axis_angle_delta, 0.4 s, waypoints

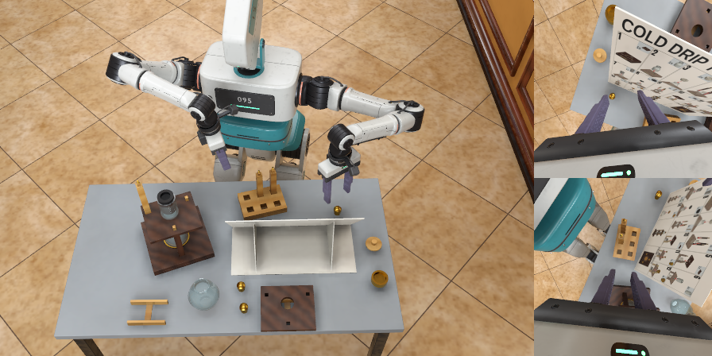R 351 -22 285, -8 15 -98, 87 49 0, 36. L 361 351 218, 4 4 -100, 70 -71 0, 67. Base. Camera 1436 384 1655, -60 -15 -79, -21 98 -2

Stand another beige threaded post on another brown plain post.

right position: -7.3 9.4 -8.1; rotation: 0.80 0.48 -0.34 5.8
left position: 0.0 0.0 0.0
base: 0.0 0.0 0.0
